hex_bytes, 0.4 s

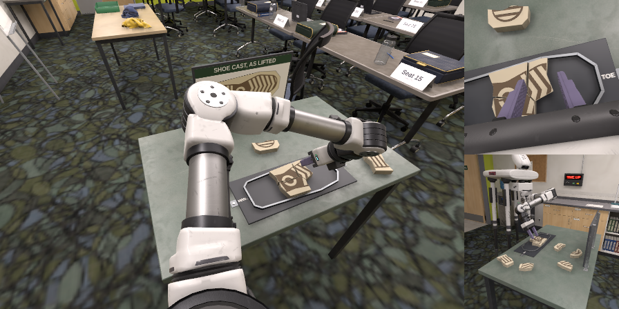R 256 496 486, -22 83 52, 92 0 38, 49. Base. Head -9 44. Camera 578, 0 70 72, 100 0 0

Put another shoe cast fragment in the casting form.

8008008008008008008D07BD648856800800
